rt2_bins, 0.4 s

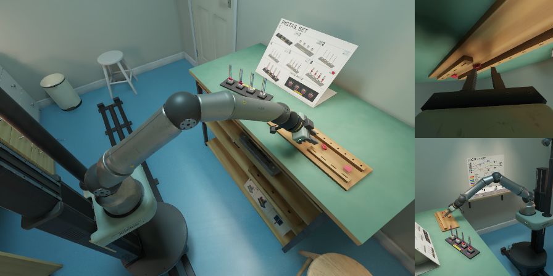R 806 -219 56, 66 -38 -65, 60 79 14, 32. Base. Camera 223 -467 697, 26 58 -77, 87 -49 -8

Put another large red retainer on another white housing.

0 134 107 127 111 144 140 181 128 128 128
